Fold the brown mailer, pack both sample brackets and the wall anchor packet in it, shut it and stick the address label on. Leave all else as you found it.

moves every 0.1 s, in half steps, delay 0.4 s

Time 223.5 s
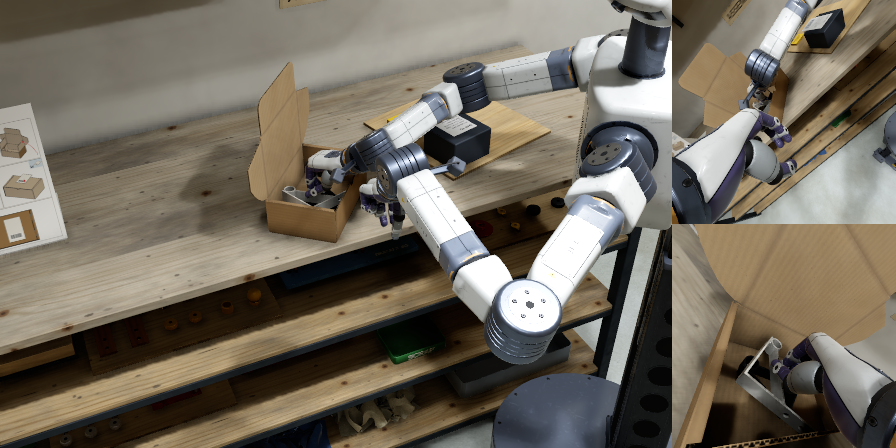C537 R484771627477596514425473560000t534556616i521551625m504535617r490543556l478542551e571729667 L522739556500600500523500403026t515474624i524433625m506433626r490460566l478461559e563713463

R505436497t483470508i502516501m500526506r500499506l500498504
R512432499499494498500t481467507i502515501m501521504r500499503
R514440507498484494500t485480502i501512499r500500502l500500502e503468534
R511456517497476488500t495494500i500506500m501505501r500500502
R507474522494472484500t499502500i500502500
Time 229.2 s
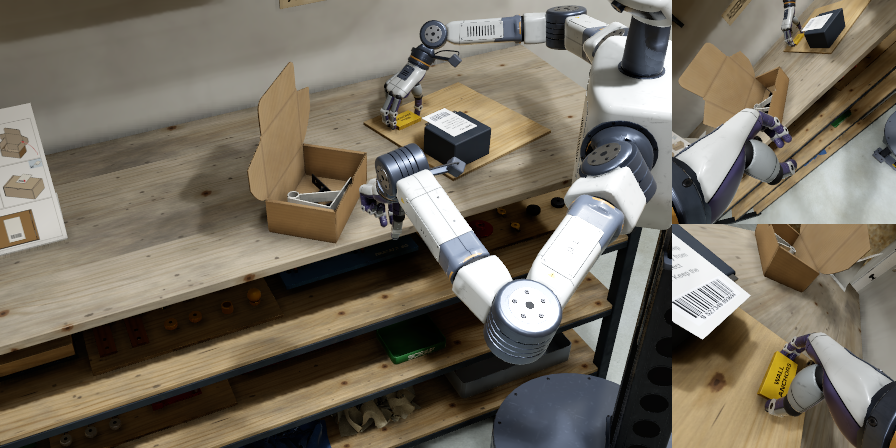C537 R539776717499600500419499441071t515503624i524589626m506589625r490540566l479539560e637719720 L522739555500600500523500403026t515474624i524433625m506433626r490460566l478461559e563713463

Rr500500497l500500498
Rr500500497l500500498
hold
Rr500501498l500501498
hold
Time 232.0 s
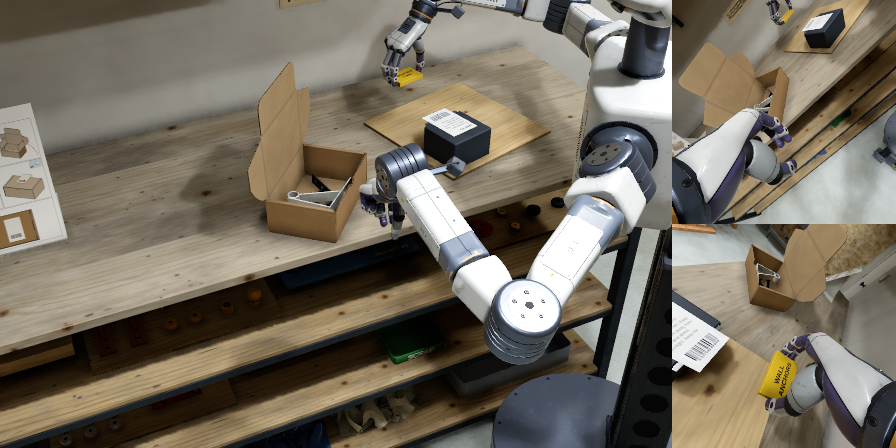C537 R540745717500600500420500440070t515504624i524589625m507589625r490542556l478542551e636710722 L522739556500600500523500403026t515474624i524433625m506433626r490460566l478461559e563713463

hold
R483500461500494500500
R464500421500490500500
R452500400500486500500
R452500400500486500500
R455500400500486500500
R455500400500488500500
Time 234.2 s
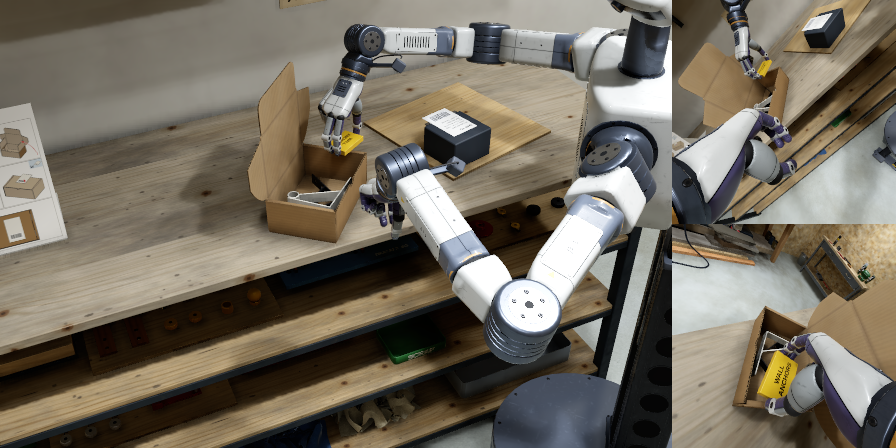C537 R500748643501600500443500418070t515504624i524589625m507589625r490542556l478542551e584716695 L522739556500600500523500403026t515474624i524433625m506433626r490460566l478461559e563713463

R476554463499496503500
R488562486
R496562498
R501548502
R502532499
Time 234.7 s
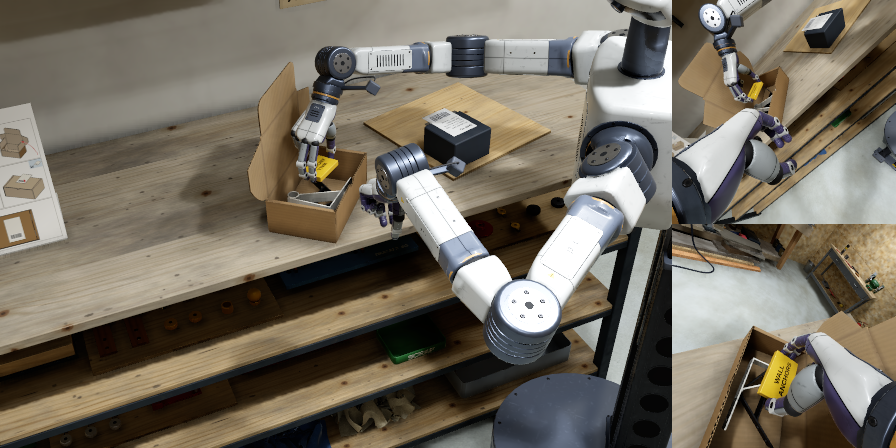C537 R486752623501600500449500414070t515504624i524589625m507589625r490542556l478542551e570715676 L522739555500600500523500403026t515474624i524433625m506433626r490460566l478461559e563713463

R502516499
hold
hold
R500502500502500499500t501514500i499493500m499493500r500501500
Rt500505500i500498500m500497500
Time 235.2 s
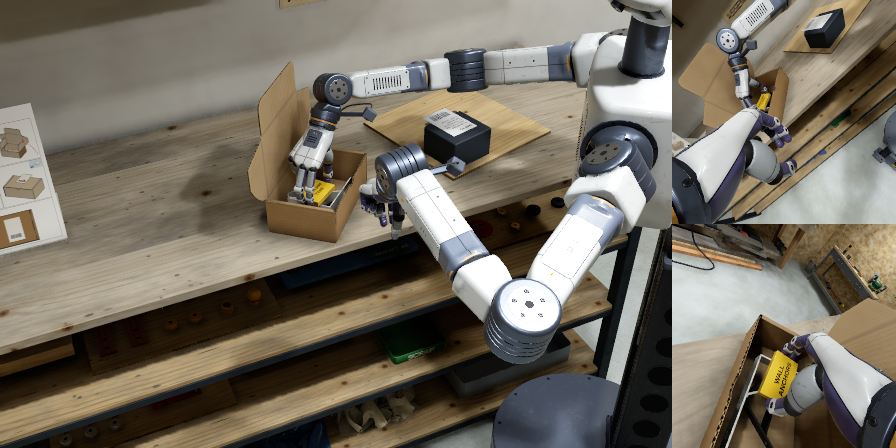C537 R485765621500600500450500414070t515504624i524589625m507589625r490542556l478542551e571721672 L522739556500600500523500403026t515474624i524433625m506433626r490460566l478461559e563713463

Rt500499500i500501500m500501500r500499500
R498502501t500497500i500503500m500503500r500499500
Rt500495500i500505500m500505500
Rt500493500i500507500m500507500r500499504l501498502
Rt500496500i500504500m500504500l501497504
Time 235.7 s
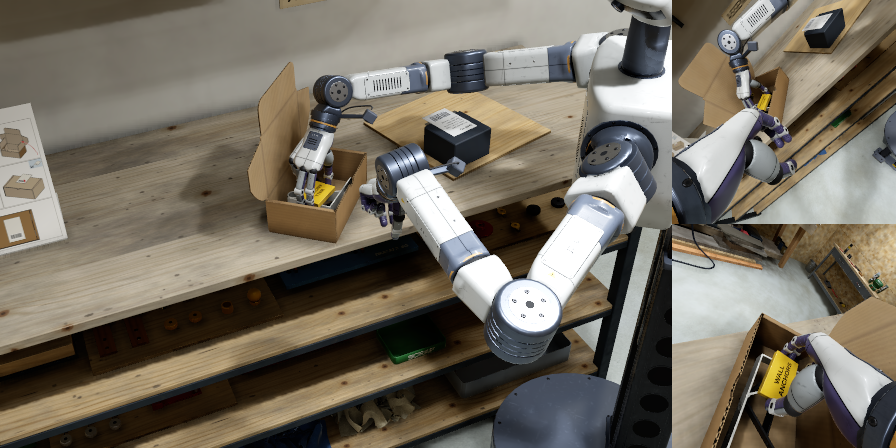C537 R485766621500600500450500414071t515503624i524590625m506590625r490543556l478542551e570721672 L522739555500600500523500403026t515474624i524433625m506433626r490460566l478461559e563713463

Rr500499507l500499504
Rl500499503
Rt500501500r500500504
Rr500500502l500500502
Rr500500502l500500502
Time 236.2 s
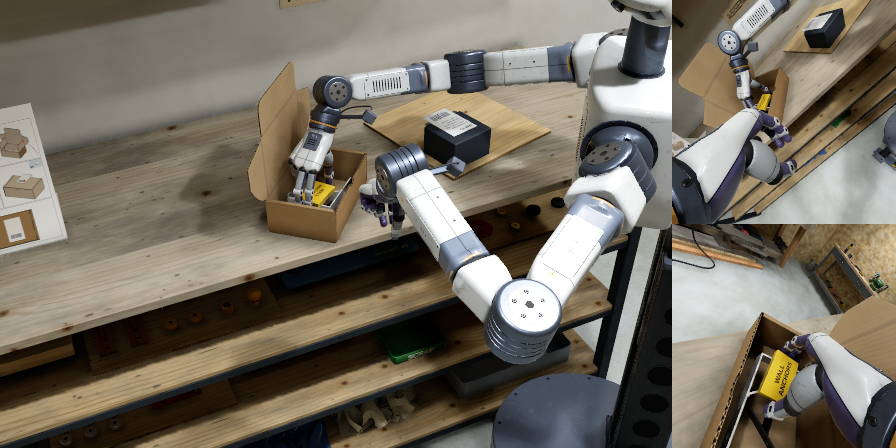C537 R485766621500600500450500414085t515496624i524597625m507597625r490541560l479540554e570721672 L522739556500600500523500403026t515474624i524433625m506433626r490460566l478461559e563713463

R500498500
R500482500l501500502
R502464499
R504450499
R509444499l500499501
R514430496e501464519
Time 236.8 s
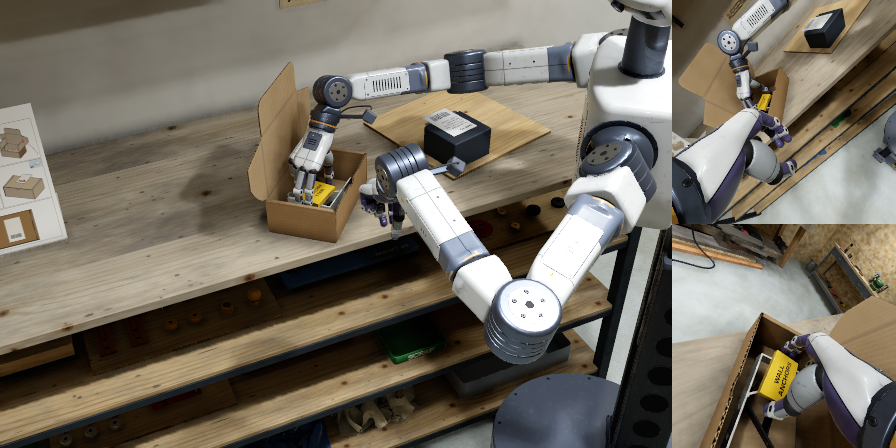C537 R485765621500600500450500414084t515497624i524596625m507597625r490540566l478540558e570721672 L522739556500600500523500403026t515474624i524433625m506433626r490460566l478461559e563713463

R520428494
R516450494
hold
hold
hold
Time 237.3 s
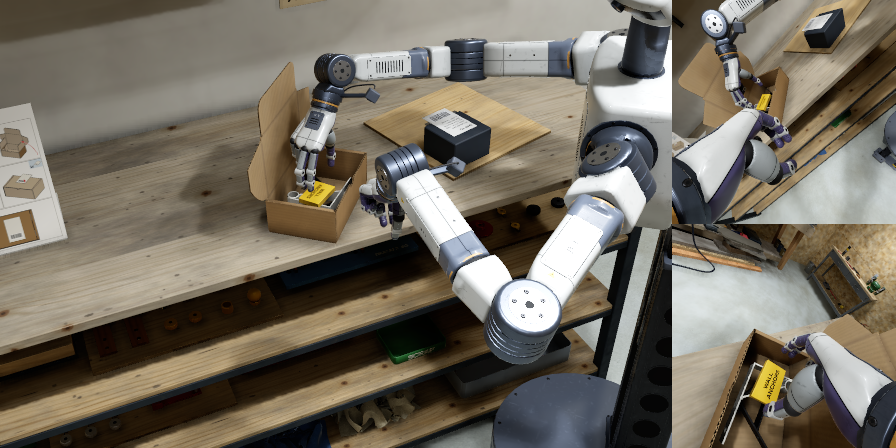C537 R487751621500600500450500414084t515497624i524596625m507597625r490540566l478539560e570715675 L522739556500600500523500403026t515474624i524433625m506433626r490460566l478461559e563713463

hold
hold
Lt500504501i499494502m500504497
Lt500515502i497482503m499516486
Lt500528501i495472501m499521469
Lt500531498i495470497m500518459
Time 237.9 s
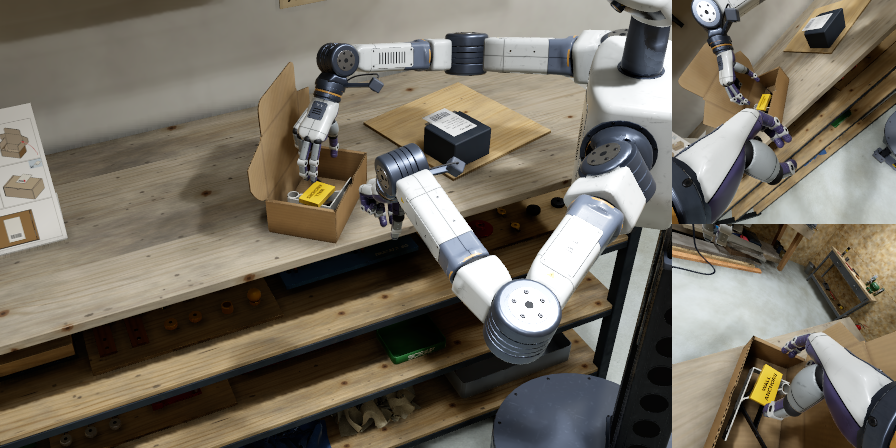C537 R488747620500600500450500414084t515497624i524596625m507597625r490540566l478539560e570713676 L522739556500600500523500403026t515474624i524433625m506433626r490460566l478461559e563713463

Lt500524497i494480496m501508466
Lm501503484
Lm501501494
Lm500500497
Lm500499497
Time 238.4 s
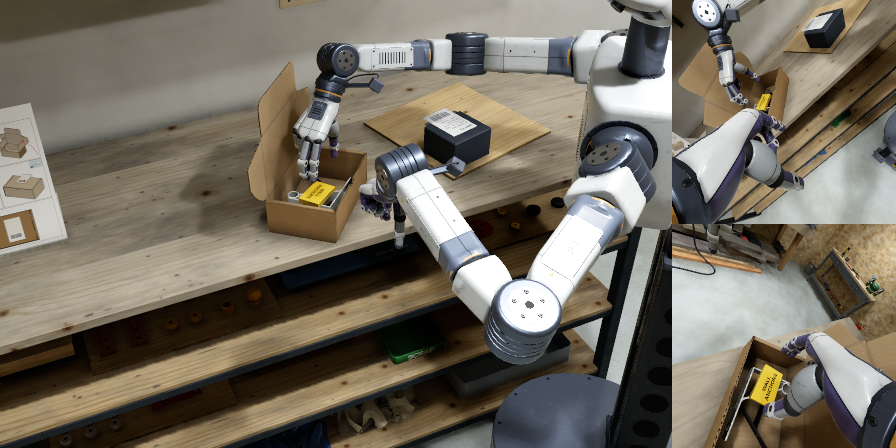C537 R489747620500600500450500414084t515497624i524596625m507597625r490540566l478539560e570713676 L522739556500600500523500403060t515504625i519400626m505456587r490460566l478461559e563713463

hold
Ri499501500m500498500
Rt500497500i497503500m499484498
Rt500494500i494506500m498458480
Rt500492499i493507498m499453461
Rt500494499m501467458
Ri497503499
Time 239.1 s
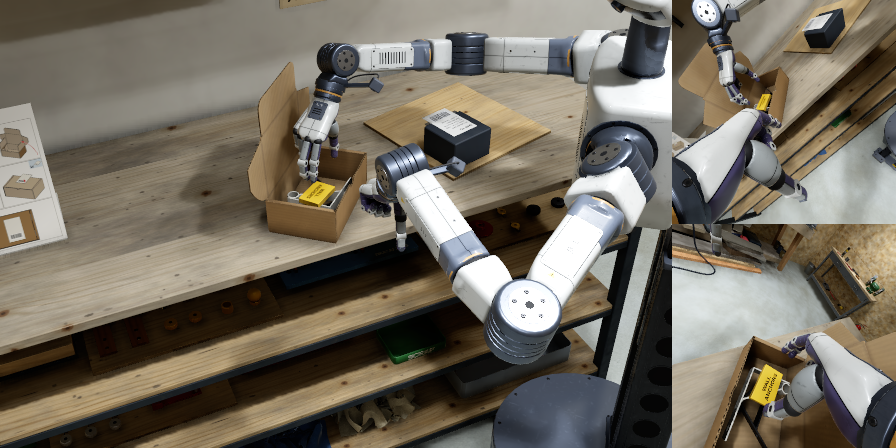C537 R489747620500600500450500414084t515497624i523597625m506595625r490540566l478539560e570713676 L522739556500600500523500403071t515512623i515395624m506457575r490460566l478461559e563713463

hold
Rm500499494
hold
hold
hold
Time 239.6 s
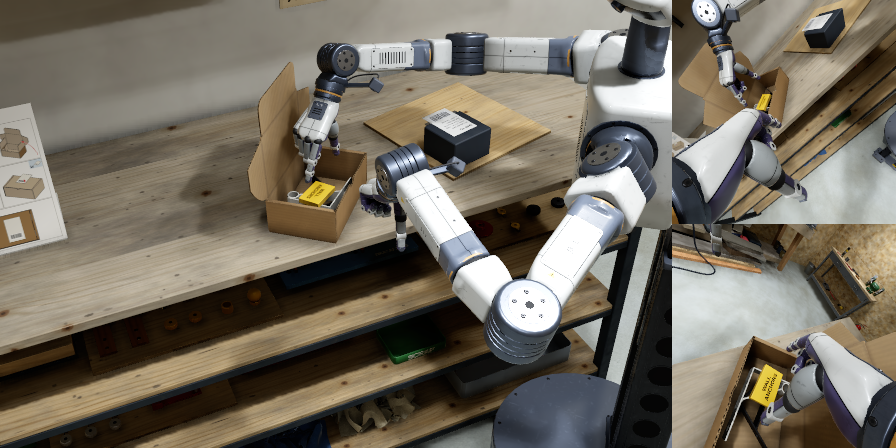C537 R489747620500600500450500414072t515488623i515606624m506544579r490540566l478539560e570713676 L522739556500600500523500403071t515512623i515395624m506457575r490460566l478461559e563713463

hold
R504484507495514503500t501506502i500494502 L477496506501490494500t500489502i499512502
R508466512492530506500t501511502i500489502 L454494514505480489500t500484501i499517501
R511460517491536508500t500511501i500488501 L443492519506474487500t500485501i500515501
R511460517491536508500t500511500i500489500 L443492519504474488500t500490500i500511500
R512460514491536508500t500508499i500490499 L442492514504474488500t500488500i500512500
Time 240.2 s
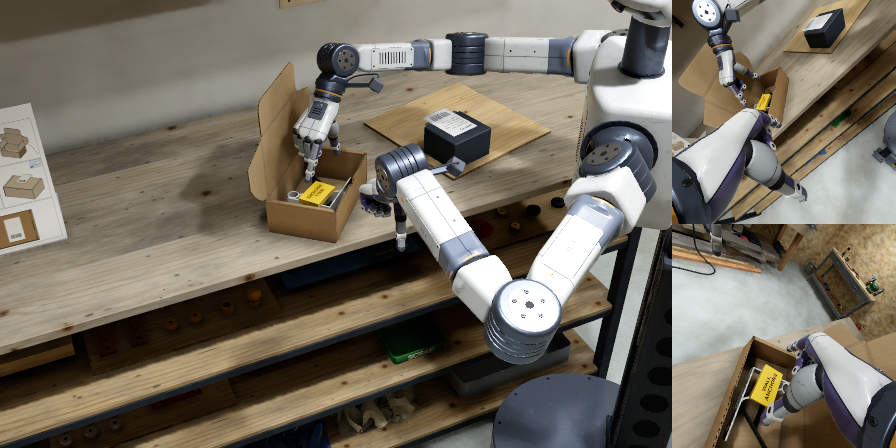C537 R489746620500600500449500414071t515488623i515606624m506543575r490540566l478539560e570713676 L522739556501600500524500403071t515512623i515395624m506457575r490460566l478461559e563713463

R511458512491536508500t500510500i500489500 L444494513506474487500t500487500i500512500
R511460512492536510500t500511500i500488500 L444494513507474488500t500489500i500512500
R512460514492538510500t500511500i500487500e520480530 L443492516507474488500t500491500i500512500
R512462514494538509500t500509500i500488500 L443492516508474490500t500491500i500506500
R512462514494536509500t500509500i500489500 L445492515508474490500t500491500i500506500
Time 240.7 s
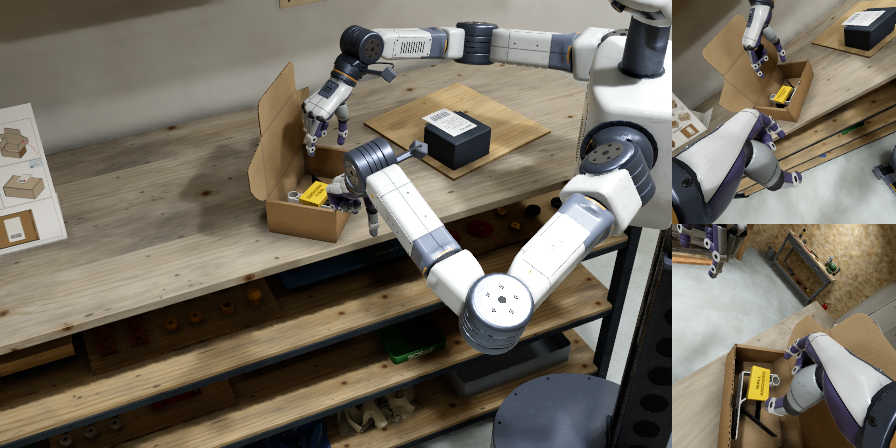C537 R491736624491599493425489435045t515505625i515587625m506543575r490540566l478539560e577711687 L507737560512599506545500411037t515490625i515419625m506457575r490460566l478461559e555716470

R513462513497536509500t500509500i500495500 L445494515508474490500t501493498i501511498m500500499r500500499
R511460512498536511500t500506500 L444492513508474490500t500497500i500503500m500499500r500500499
R511462512498536511500t501508498i501489497m500501498r500500499l501500499 L445492515509474492500t501489497i502511497m500500499r500500499l501500499
R511462512498536511500t500504500i500498500m500501500r500500501l501500500 L445494515509474492500t500500501i500496501m500500501r500500501l501500501
R512460511498536511500t500511497i501490497m500500499r500500499l500501499 L445494515509474492500r500500501
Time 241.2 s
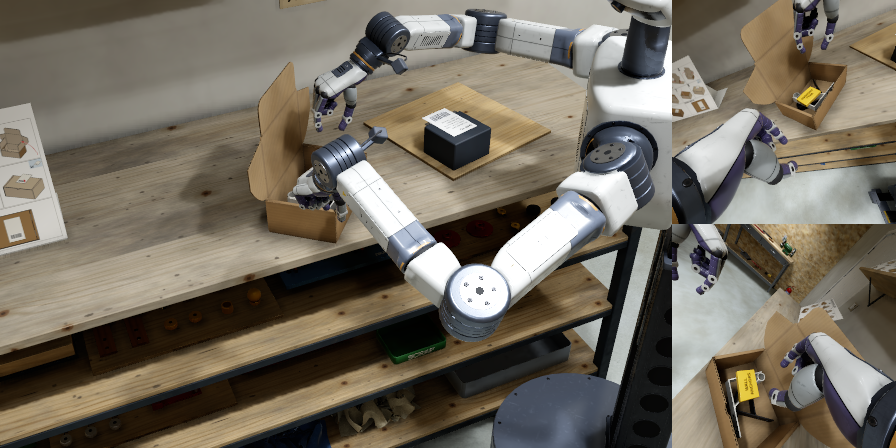C537 R494726627480598492409479464021t515520625i515569626m506543575r490540566l478539560e582708695 L493735564521596516565499424015t515475625i515432626m506457574r490460566l478461559e548718478

R511460509498536511500t499500500i499504501m500500501r500500501l500500501 L446492512512474492500l500500501e484494523
R511462509501536512500t500508498i500492498m500500499r500500499l500500499 L447492514512474492500i499498500
R509460511501538512500t500496502i499505502m500500501r500500501l500500501 L445492515513474494500
R503460512501538512500e481472482 L445494515511474495500
R491462516502536511500e480470477 L446494512511472495500
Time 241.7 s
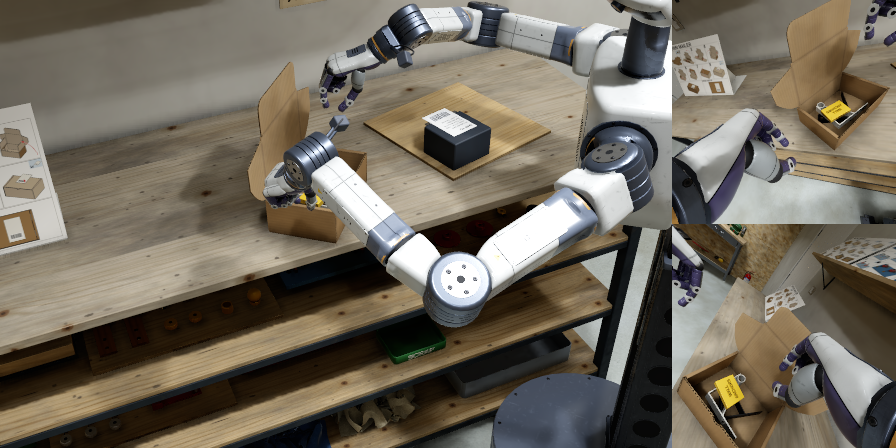C537 R496715631468595499405468495006t515531623i516561624m506543574r490540566l479539559e583704696 L479733569524593529580498440010t515471624i516435625m506456575r490460566l479461560e542718486

R462466518503526508500e478472471 L447492514513472494500
R431474519502514503500t500499500e476480468 L447494514514474496500
R415482521e474490464 L445496515512474497500
R411482521e478484467 L445490515512474497500
R413490522 L450496514512474497500
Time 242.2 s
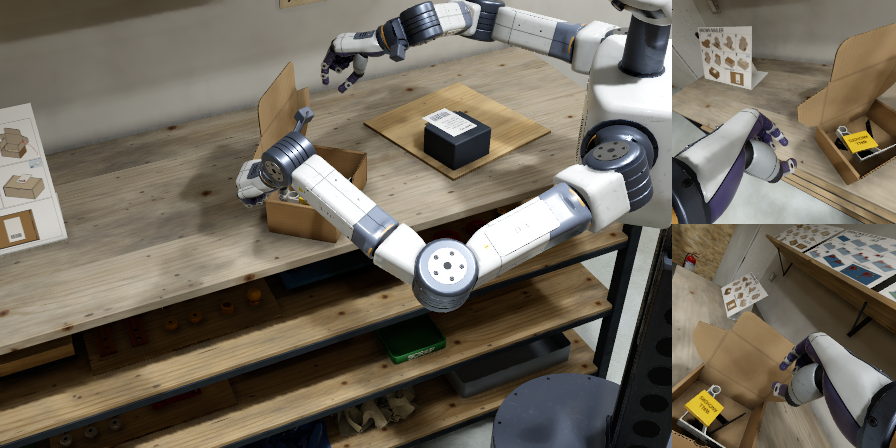C537 R496705635460591511412459525010t515529625i515565625m506543575r490540566l478539560e579698692 L465731573521587544592498461012t515472625i515435625m506456575r490460567l479461560e538717493

R420488520 L453496512512476497500
R446488512 L468492509509484499500
hold
L500500500
hold
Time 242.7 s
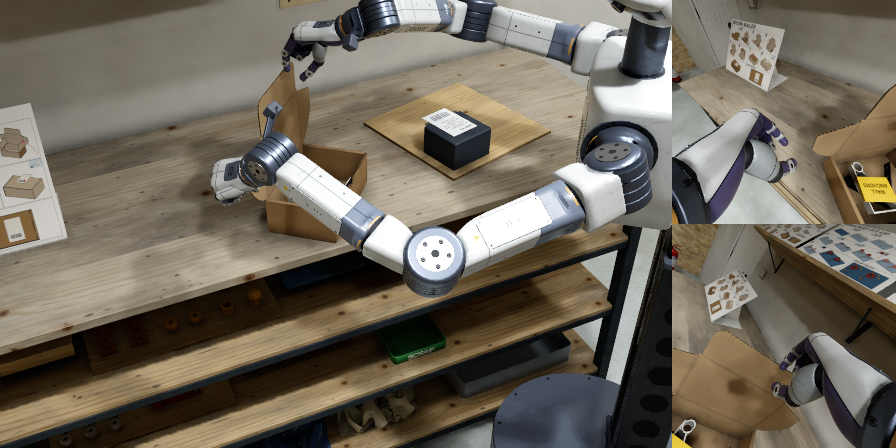C537 R474700640461591513413459528011t515528625i515565626m506544575r490540566l478539560e573694683 L451729578513580558598497482012t515472625i515435625m506456575r490460567l479461560e535717501

R500500500
hold
hold
R499502498
R499500498
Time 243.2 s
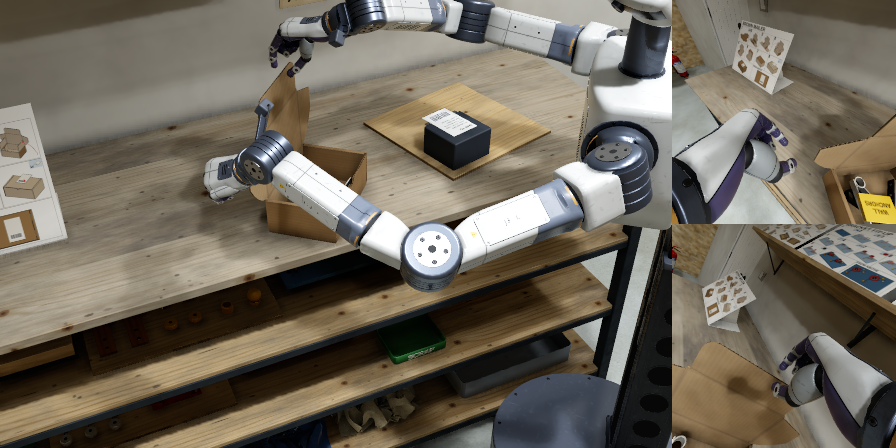C537 R470699641460591513414458528011t515528625i515565626m506544575r490540566l478539560e571693679 L448729578510579561599497487012t515472625i515435625m506456575r490460567l479461560e534717504

hold
hold
hold
R496516501499500496500
R493530500497500492500
R491540501497500488500
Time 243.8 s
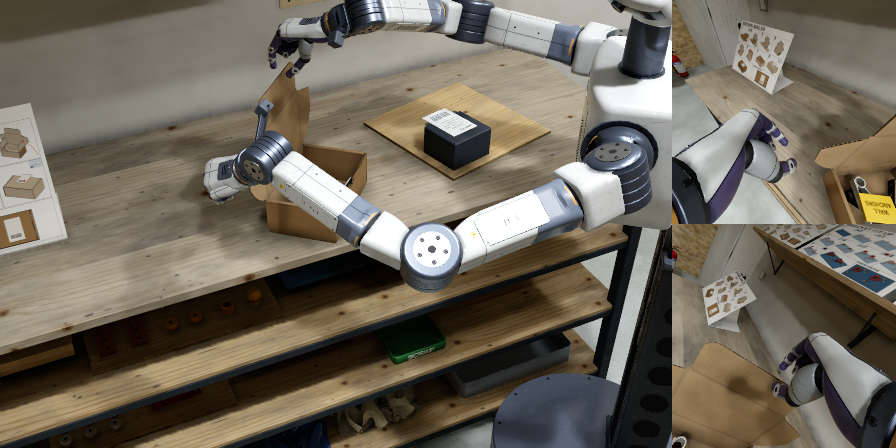C537 R469700641460591513414458528011t515528625i515565626m506544575r490540566l478539560e571693679 L448729578510579561599497487012t515472625i515435625m506456575r490460567l479461560e534717504

R491536501495500489500
R494524502497500492500
hold
hold
hold
hold
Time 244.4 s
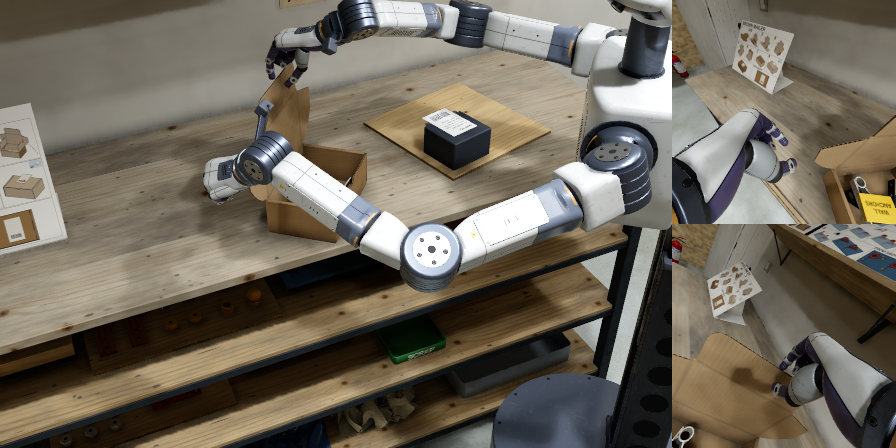C537 R468706641467594511411465529011t515528625i515565626m506544575r490540566l478539560e570695677 L448729578510579561599497487012t515472625i515435625m506456575r490460567l479461560e534717504

hold
R500500500
R503500501
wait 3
Rt500506500i500495500
hold
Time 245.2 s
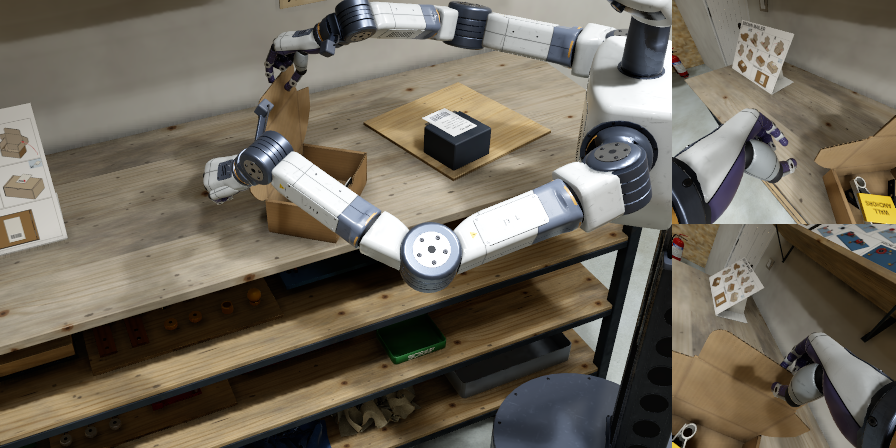C537 R468707641468594510410466529011t515528625i515565626m506544575r490540566l478539560e570696677 L448729578510579561599497487012t515472625i515435625m506456575r490460567l479461560e534717504

Rt500506500i501494500
R500498500t500505500i501494500
Rt500505500i501494500
Rt499505500i500494500
Rt499505500i500494500
Rt500504500i500497500
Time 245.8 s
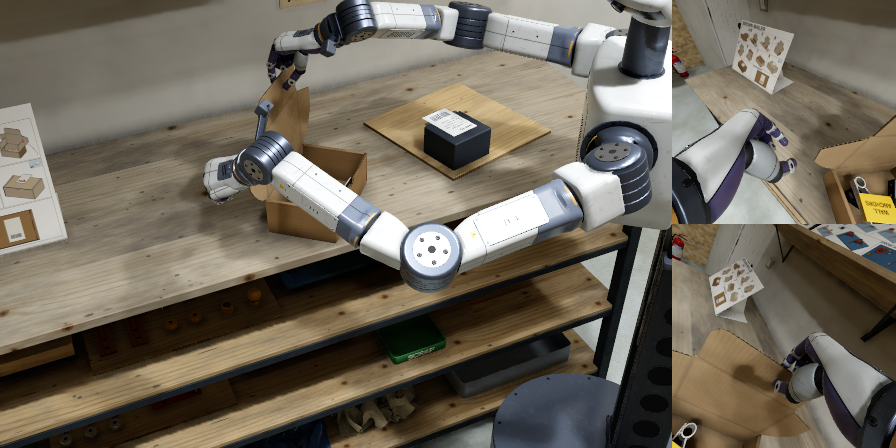C537 R468708641468594510410466529003t515533625i516560626m506543575r490540566l478539560e570696677 L448729578510579561599497487012t515472625i515435625m506456575r490460567l479461560e534717504

Rt501506497i501493497m500500499r500500499l501500499
Rt501513495i502488495m500500497r500500497l501500497
Rt502516493i503485493
Ri502487495m500500497r500500497l501500497
Rm500500497r500500497l501500497
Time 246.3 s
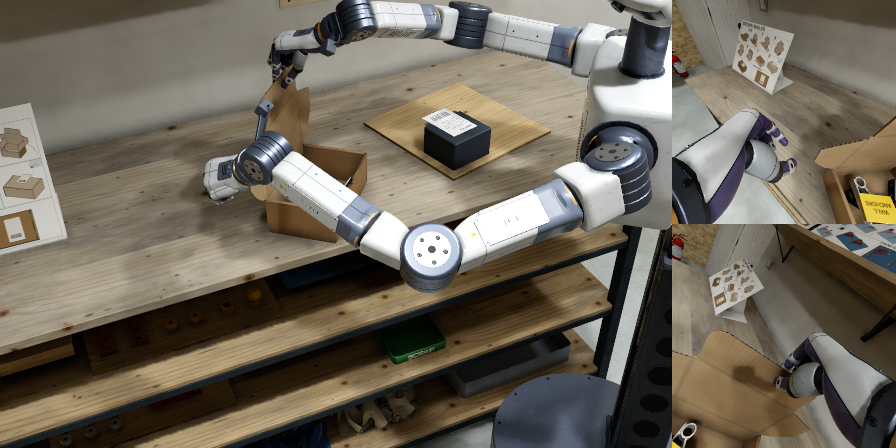C537 R468707641468594510410466529000t515537626i516555626m506543575r490540566l478539560e570696677 L448729578510579561599497487012t515472625i515435625m506456575r490460567l479461560e534717504

Rt501514495m500500497r500500497
Rm500500497r500500497l500500498
Rm500500497r500500497l500500498
R502500499501500502500
R518502495503500512500m500500497r500501497l500501498
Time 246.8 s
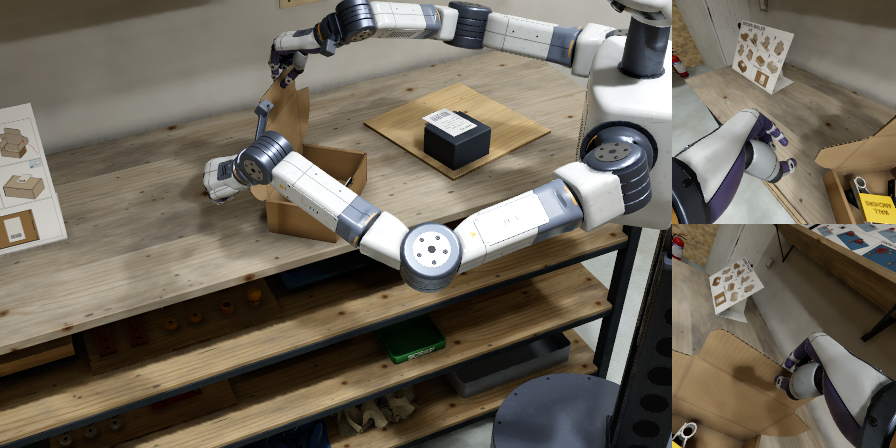C537 R468707641468594510410466529000t515539624i516553625m506544570r490540562l479539555e570696677 L448729578510579561599497487012t515472625i515435625m506456575r490460567l479461560e534717504

R536506488507500524500e522518540
R542510487509500532500m500500497
R540516488512500533500
R534522489512500533500m500501498r499501499l500501499
R531530492511500534500
R526538492511500534500
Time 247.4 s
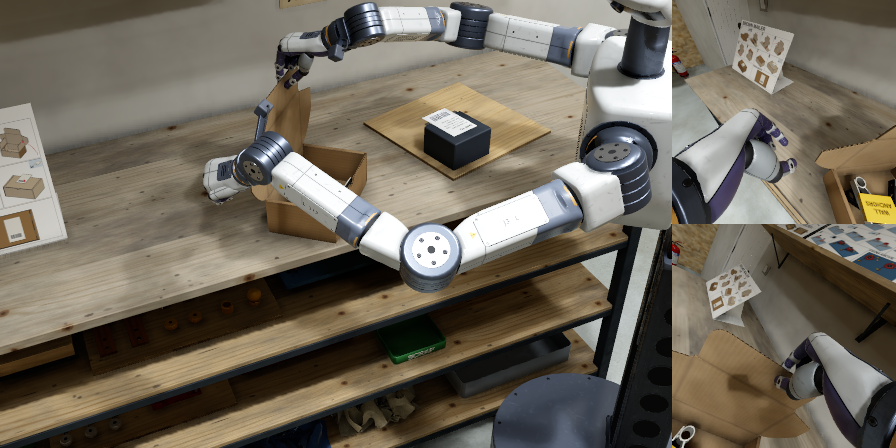C537 R471708640460591513414458528000t515539624i516553625m506544565r490541557l479540552e572698681 L448729578511579561599497487012t515472625i515435625m506456575r490460567l479461560e534717504

R524546493512500533500i503485494r500502499l500501500
R518554495511502531500t502511496e516548509
R515560497510502529500t502508497e513544506
R508566497509500528500
R503566498509500525500t501505499
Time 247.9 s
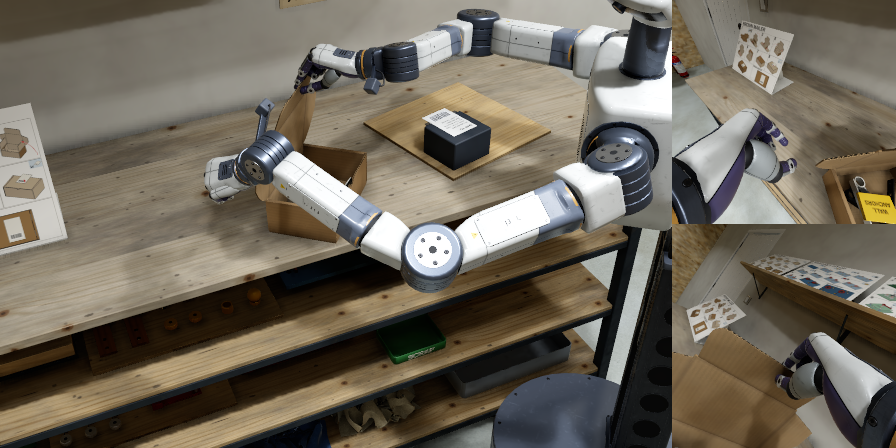C537 R480710637434572521431431522000t515541623i516554626m506545563r490541556l478541551e577707689 L448728578510579561599497487012t515472625i515435625m506456575r490460567l479461560e534717504

R498544501506500516500
R497522499t501509497
hold
hold
hold
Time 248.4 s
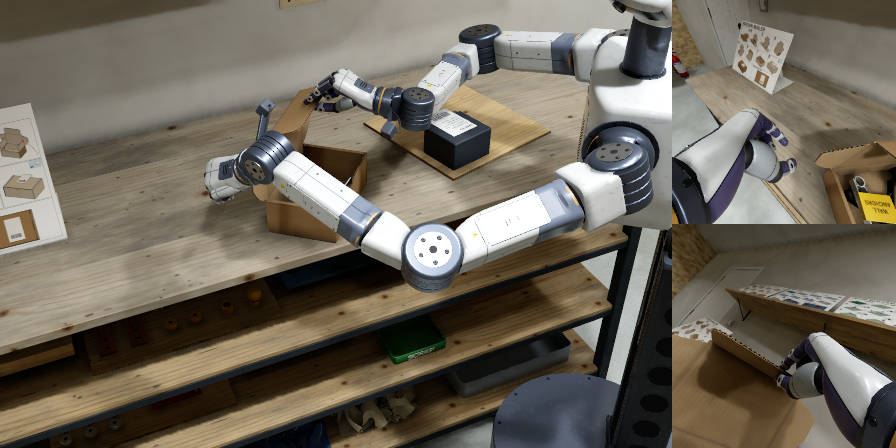C537 R484720636417549527454413515000t515542623i518556626m506545563r490543556l478542551e581718690 L448729578510579561599497487012t515472625i515435625m506456575r490460567l479461560e534717504

hold
R500514500501500494500t501506498i500491497
R505520497499500491500t500499500i500499500
R508524497499500491500t500498500i500502500
R506524498497500492500t500496500i501503499
R506524498499502491500t500490500i500508498m500500502r500499502l500499501
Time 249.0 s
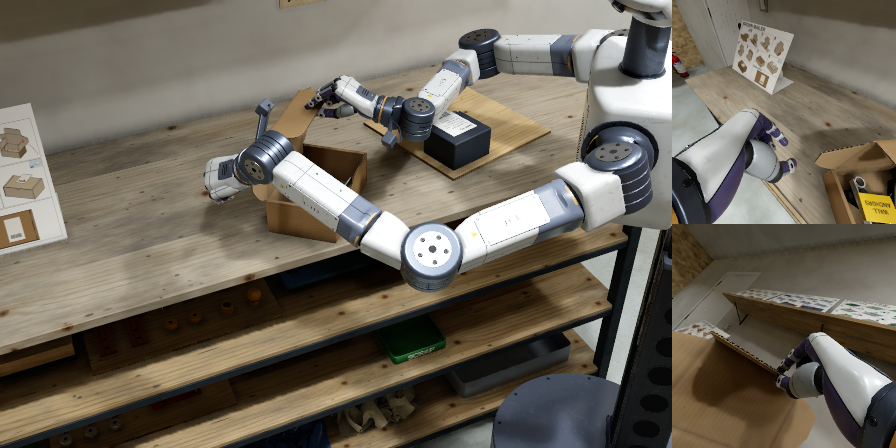C537 R485722636415546527456411515000t515541624i518555626m506545563r490543556l478542551e581720690 L448729578510579561599497487012t515472625i515435625m506456575r490460567l479461560e534717504

R506524498498502489500t500489500i499508497m500497504r500497503l501498505
R502528499496500486500i498505498m500498508r500499505l500499503
R495532503494500480500i498500498m500499507r500499503l501498505e500498500
R487536506494500477500i499496499m500501506r500501505l501499504e496494498
R479536509494502477500i499495499m500501504r500499505e495494496
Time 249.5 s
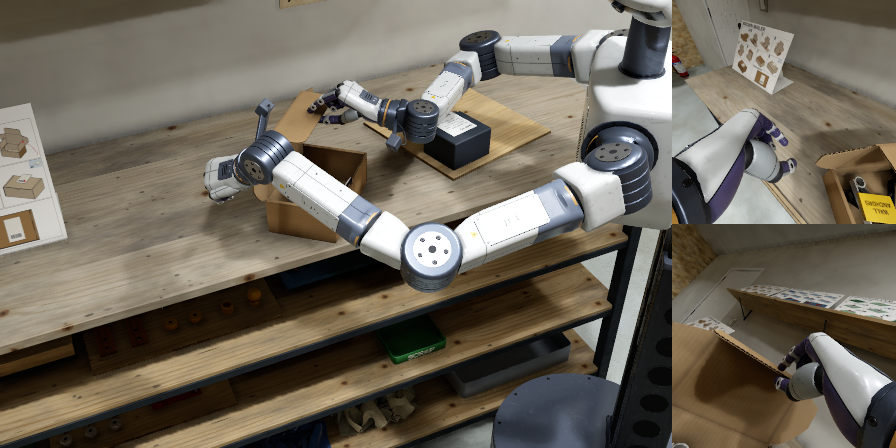C537 R487726635418551526452414516003t515536624i517564627m506545563r490543556l478542551e582721691 L448729578510579561599497487012t515472625i515435625m506456575r490460567l479461560e534717504

R476538511494502477500i500493500e494498494
R476534511494502480500i500492500r500500502l500500501
R484524506496500486500i501491500r500500501l500500501
R498508501i500492499r500500501
R531488492502500503500i500495500
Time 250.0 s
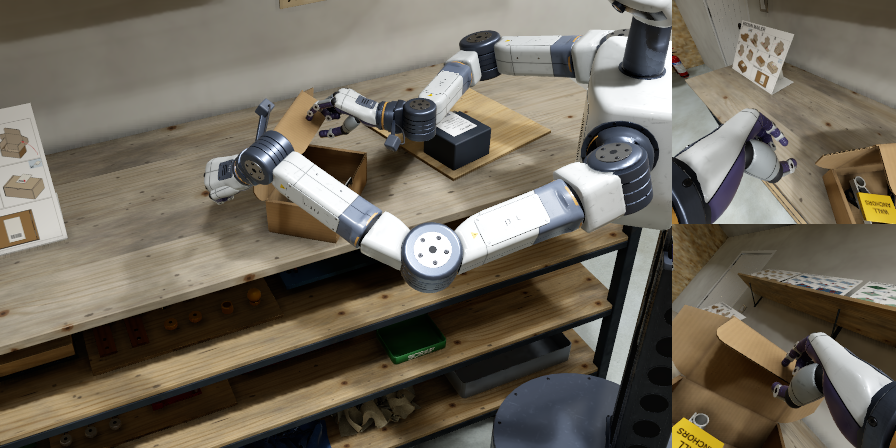C537 R486732635426563523440422519015t515528624i514572624m506543573r490541563l479539558e582721690 L448729578510579561599497487012t515472625i515435625m506456575r490460567l479461560e534717504

R560472486502500511500i500497500e513498516
R568468505492502503500
R562470536483502492500i500499500
R547478560475502481500i500502500
R538484571470502477500i500503500e555476557
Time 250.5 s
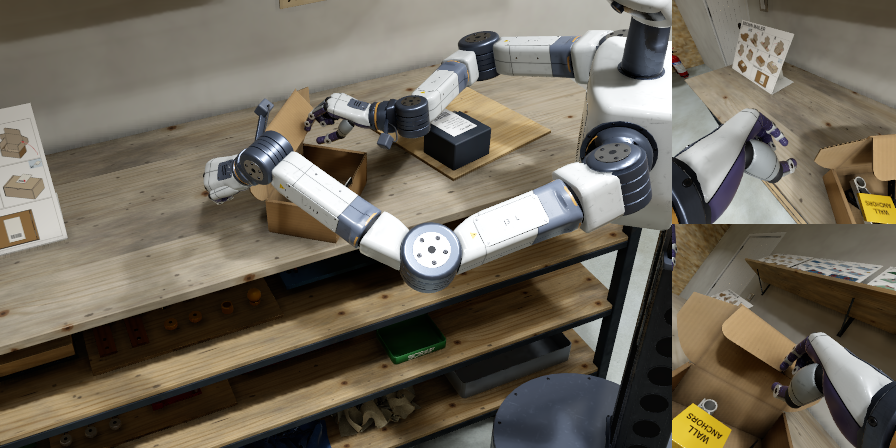C537 R486736636431569522434428521011t515527624i515563625m506543574r490540566l479539559e581721690 L448729578510579561599497487012t515472625i515435625m506456575r490460567l479461560e534717504

R530486574469502475500e558472555
R528488575469502475500e560472551
R521492578467502476500
R512494583465502480500 L500500500
R501496591463502481500
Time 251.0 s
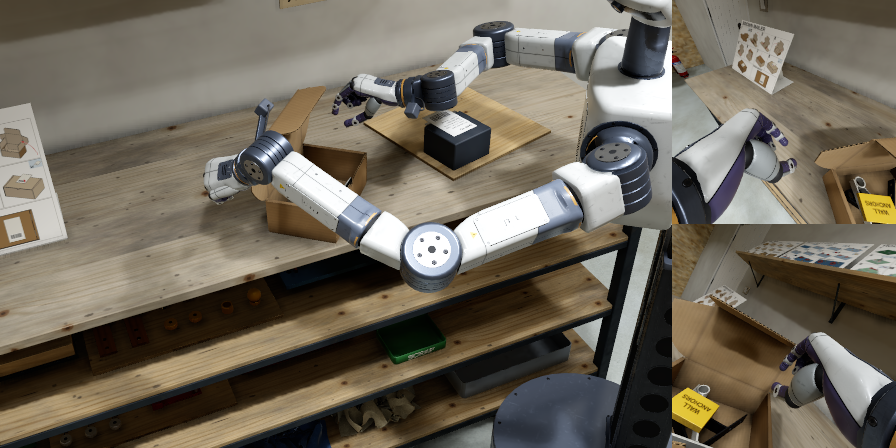C537 R501730644438577512429438533011t515527624i515564625m506543574r490540566l479539559e592718702 L448729579510579561599497487012t515472625i515435625m506456575r490460567l479461560e534717504

R493500594461500485500
R485504597462500487500e553488525
R476506598462498487500e538486518
R457502591463496488500
R435502587465492487500
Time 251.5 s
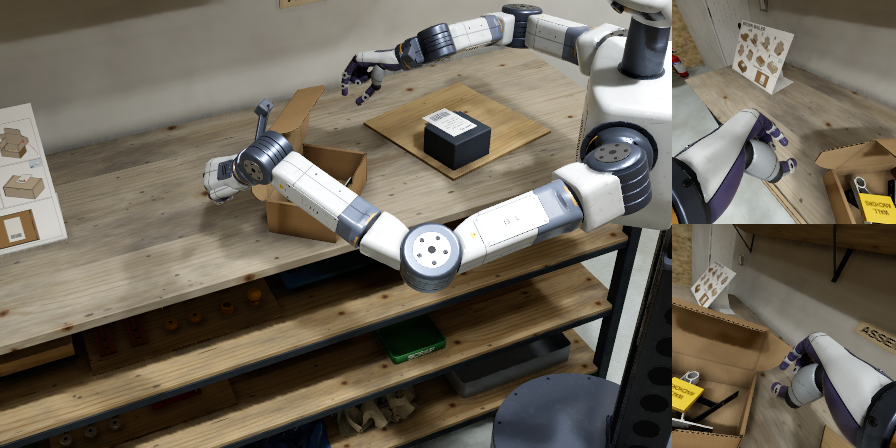C537 R506728664454588487420465549012t515527624i515565625m506543574r490540566l479539559e609713714 L448729578510579561599497487012t515472625i515435625m506456575r490460567l479461560e534717504

R418502572471488488500
R410500560476488489500
R437502535484492494500
R474500512493496497500
hold
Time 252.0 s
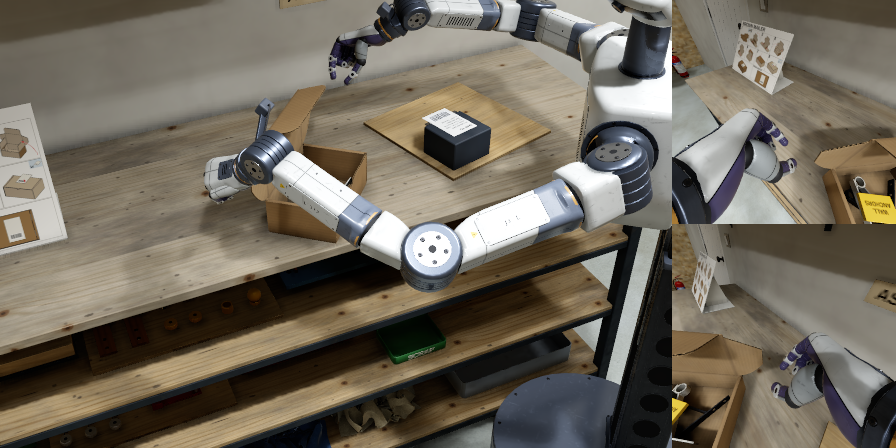C537 R498729687465583457416493553012t515527624i515565625m506543574r490540566l479539559e613711716 L448729578510579561599497487012t515472625i515435625m506456575r490460567l479461560e534717504

hold
hold
hold
hold
R499502498
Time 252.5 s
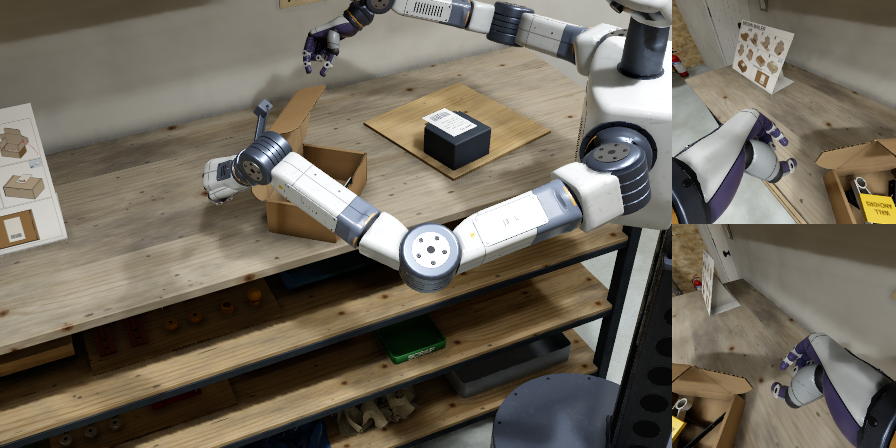C537 R485729695473579444412504548012t515528624i515565625m506543574r490540566l479539559e601711710 L448729578510579561599497487012t515472625i515435625m506456575r490460567l479461560e534717504

hold
hold
hold
R496512476500504500500 L511512519500494500500
R495522453499508498500 L523522538501490497500
